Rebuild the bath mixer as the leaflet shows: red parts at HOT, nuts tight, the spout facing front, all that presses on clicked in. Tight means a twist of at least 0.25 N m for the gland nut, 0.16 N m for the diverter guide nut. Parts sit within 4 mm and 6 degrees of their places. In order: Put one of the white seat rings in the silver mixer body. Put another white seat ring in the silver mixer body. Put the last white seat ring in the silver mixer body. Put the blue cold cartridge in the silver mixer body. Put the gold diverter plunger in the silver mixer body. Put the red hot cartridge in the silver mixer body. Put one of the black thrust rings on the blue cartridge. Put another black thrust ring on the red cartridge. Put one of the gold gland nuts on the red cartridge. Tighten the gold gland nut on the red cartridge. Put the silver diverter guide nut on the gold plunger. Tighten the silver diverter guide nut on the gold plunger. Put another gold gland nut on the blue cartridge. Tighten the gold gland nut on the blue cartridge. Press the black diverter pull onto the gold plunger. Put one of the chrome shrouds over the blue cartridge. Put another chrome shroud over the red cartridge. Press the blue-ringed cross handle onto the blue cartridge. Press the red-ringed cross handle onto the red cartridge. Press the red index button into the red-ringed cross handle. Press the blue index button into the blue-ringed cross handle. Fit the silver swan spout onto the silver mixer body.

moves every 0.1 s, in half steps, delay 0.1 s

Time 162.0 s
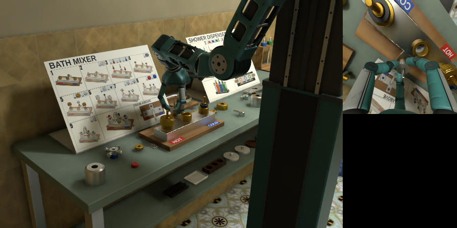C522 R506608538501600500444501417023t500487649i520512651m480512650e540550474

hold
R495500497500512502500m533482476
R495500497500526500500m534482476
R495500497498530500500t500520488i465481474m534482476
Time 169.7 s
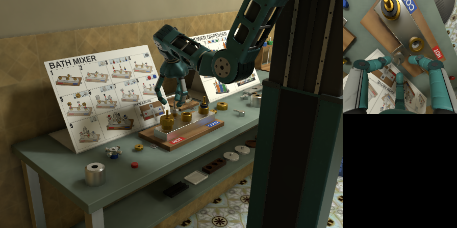C522 R503597534499600500459500409053t500465651i530517652m470517652e541551471

R454458454500506498500
R454472456
R467492466500504500500
R480504480
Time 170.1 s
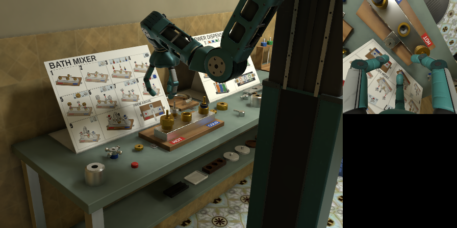C522 R494589525500600501456500410057t500463652i532519652m468518652e536550470

hold
R500502498
hold
R500500500
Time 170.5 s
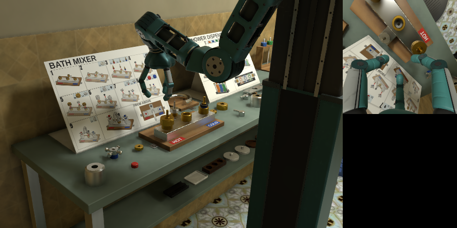C522 R492590524500600501455500411057t500463652i532519652m468518652e535550469

hold
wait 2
R498500500
hold
hold
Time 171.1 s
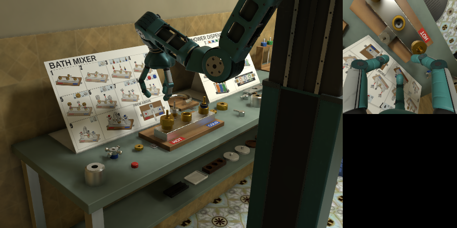C522 R492590524500600500455500411057t500463652i532519652m468518652e535550469

hold
B498500500
B492500500
B482500500
B472500500
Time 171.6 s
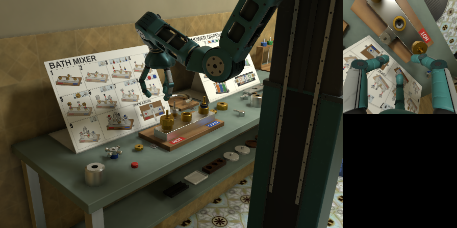C522 R494590525500600501455501411057t500463652i532519652m468518652e537550472

R505500505498500500500 B462500500
B454500500
B447500500
B441500500
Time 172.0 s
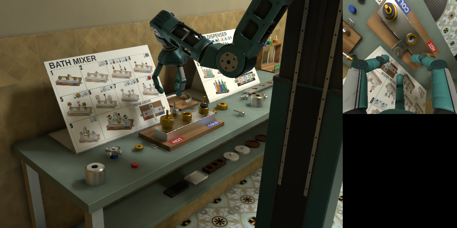C522 R507590539500600500455500411057t500463652i532519652m468518652e550550485

B435500500
B432500500
B430500500
B428500500
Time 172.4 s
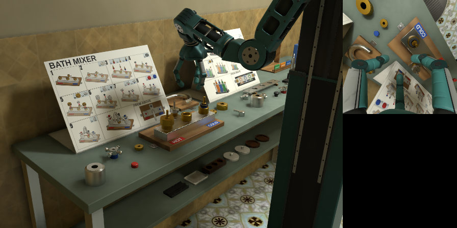C522 R527590559500600500455500411057t500463652i532519652m468518652e570550505

B428500500
B430500500
B433500501
B437500501
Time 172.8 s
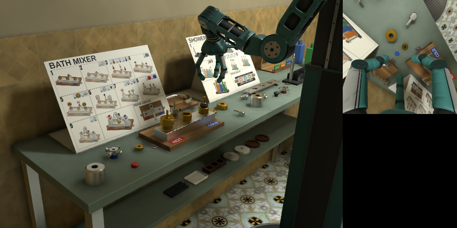C522 R548590580500600500455500411057t500463652i532519652m468518652e590550526

B443500500
B450500500
B457500500
B466500500
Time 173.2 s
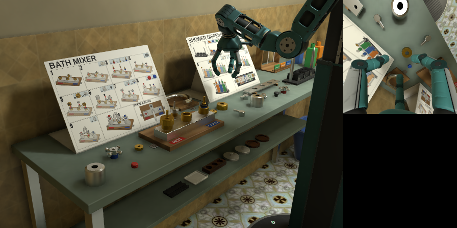C522 R563590596500600500455500411057t500463652i532519652m468518652e606550541

B475500500
B484500500
R497500496
hold
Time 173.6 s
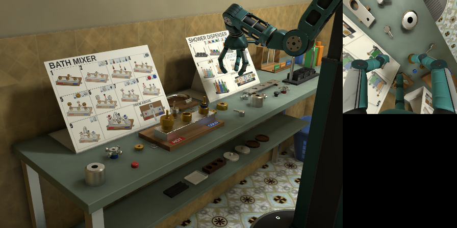C522 R568590601500600500455500411057t500463652i532519652m468518652e611550547

hold
hold
hold
hold
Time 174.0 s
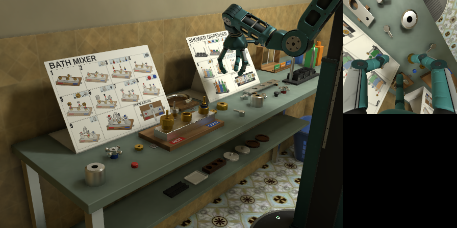C522 R568590600500600500455500411057t500463652i532519652m468518652e611550547

R494512491
R481528475
R467550456500502500500
R458568445
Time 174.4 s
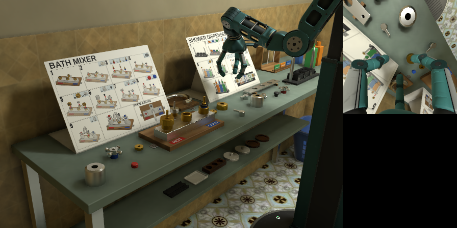C522 R564595596500600500455500411057t500463652i532519652m468518652e610550544

R458580445500502500500
R464580452
R475570466
R484556479
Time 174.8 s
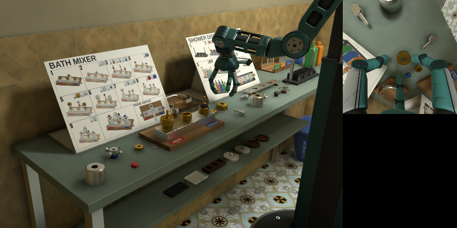C522 R557612586500600500454500411057t500463652i532519652m468518652e608550541

R492534491
R497516496
hold
hold
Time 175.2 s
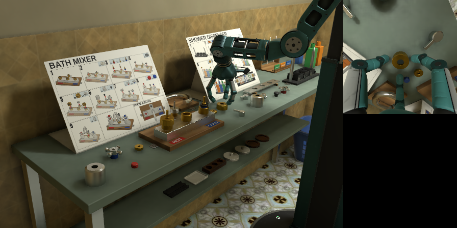C522 R556616585500600500454500411057t500463652i532519652m468518652e607549541

hold
R500512500500502500500
R500526498
R500530498
R500524498
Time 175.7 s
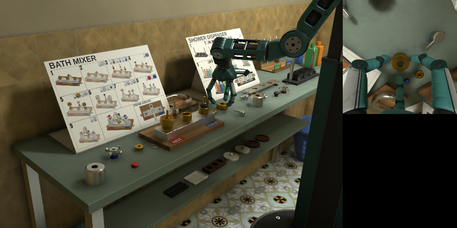C522 R556620585500600500453500412057t500463652i532519652m468518652e606549541

R498514500
hold
R500500500
hold
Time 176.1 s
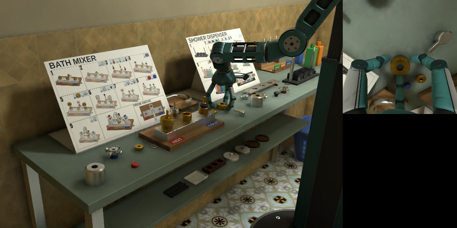C522 R555622585500600500453500412057t500463652i532519652m468518652e605549541

hold
hold
Rt500505500i496498500m504498500
hold
Rm504498500
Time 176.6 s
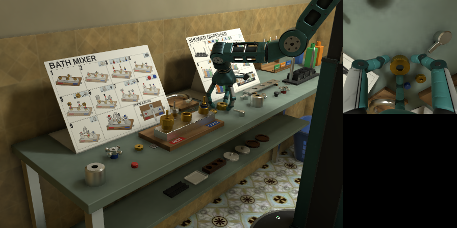C522 R556622585500600500453500412051t500467652i530517652m471517652e605549541

Rt500504500i496498500m504498500
Rt500504500m504498500
Rt500504500i497498500m504498500
Rt500499500i496498500m504498500
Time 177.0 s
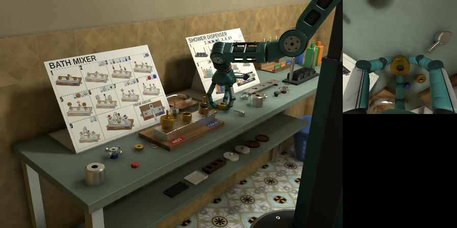C522 R556622585500600500453500412043t500470653i526515652m474515653e605549541

Rt500499500i499500500m499500500
Rt500505499i496498499m505497498
Rt500510497i491495496m511494495
Rt500512496i486492494m515491494
hold
R500488500
R498468498
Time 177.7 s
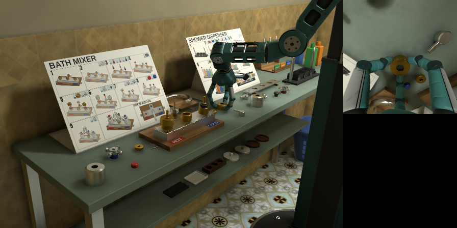C522 R556622585500600500453500412040t500472652i525514652m475514652e606549541

R491444485500494500500
R478424462500484500500
R467418439500474498500
R458426423500468498500
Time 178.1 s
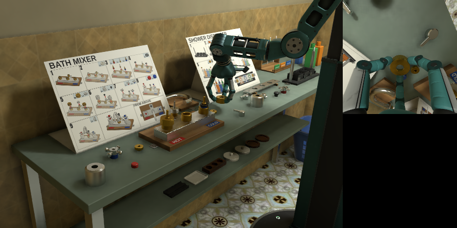C522 R553610580500600500460500408040t500472652i525514652m475514652e607550537

R452436414500464500500
R447442409500462500500
R447446409500462500500
R447452409498462500500
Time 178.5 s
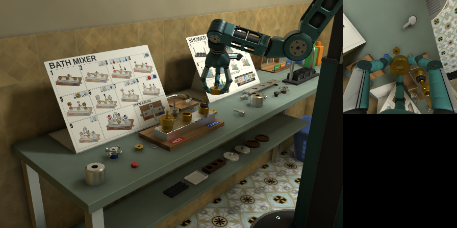C522 R542596561500600501485501401040t500472652i525514652m475514652e603549531

R452466416498464500500
R459484429498468500500
R472500451500478500500
R487508476
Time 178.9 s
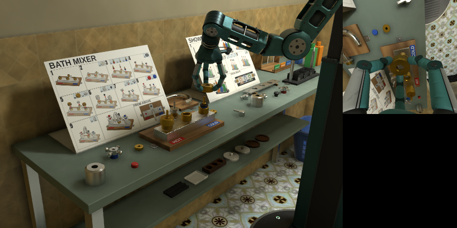C522 R533591545500600500510500400040t500472652i525514652m475514652e599547525

R496508493
R500504500498500500500
hold
R500500502
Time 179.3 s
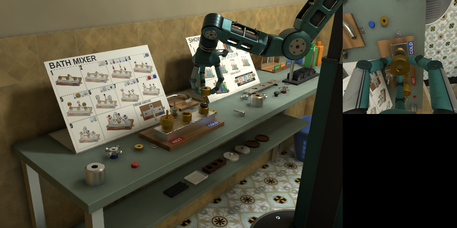C522 R532592543500600500512500401040t500472652i525514652m475514652e599547525

hold
Rt500511496i488494495m514493494
hold
R500504500
R500514500
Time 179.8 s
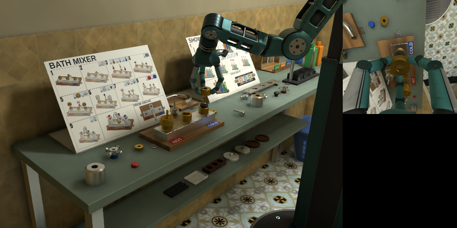C522 R532592543500600500512500401040t500472652i525514652m475514652e599547525

R500530500
R500544498
R500548498
R500540500i487494496m514493495
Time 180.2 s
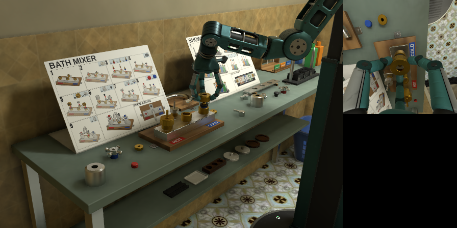C522 R532601543500600500512500401040t500472652i525514652m475514652e600548525

R500530500i487494496m514493495
R500518500i487494496m514493495
R500510500500512500500i487494495m514493494
R500504500500532500500i487494495m515493494
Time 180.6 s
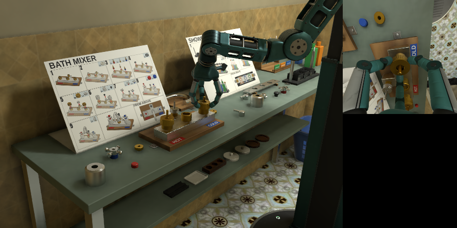C522 R532605543500600500509500400040t500472652i525514652m475514652e599548525

R500502500500558500500i487494495m515493494
R500502500500580500500i487494495m514494494
R500502500500586500500i487494495m514494494
R500502500500578498500i487494495m514494494
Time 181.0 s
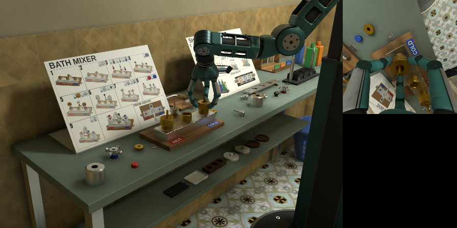C522 R532605543500600500460500408040t500472652i525514652m476514652e591542525

R500502500500556498500i487494495m514494495
R500502500500528498500i487494495m514494495
Ri487494495m514494495
Ri487494495m514494495
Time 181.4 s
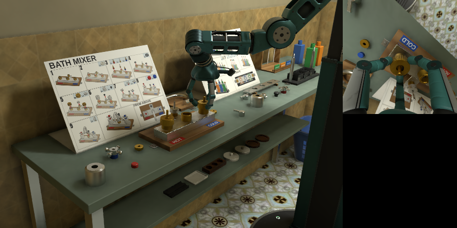C522 R532605543500600500438500421040t500472652i525514652m475514652e586539527

Ri487495495m514494495
Rt500508498i490496497m512495497
Rt500493503i504504503m497503503
Rt500470506i526516506m474516506
Rt500455503i534520504m466520504
Rt500458498i536521498m463521498
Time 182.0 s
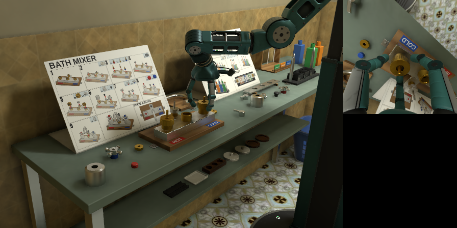C522 R532605543501600500438500421090t500444658i546526658m455526658e586539527

Rt500474495i527516494m472516494
Rt500486496
Rt500493498
Ri503502499
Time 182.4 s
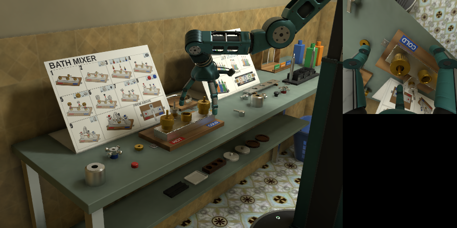C522 R532605543501600500438500421148t500417653i572541652m428542653e586539527

Rt500497499
R500500498500498500500
R501498496500492500500t500501500
R502496491500484502500
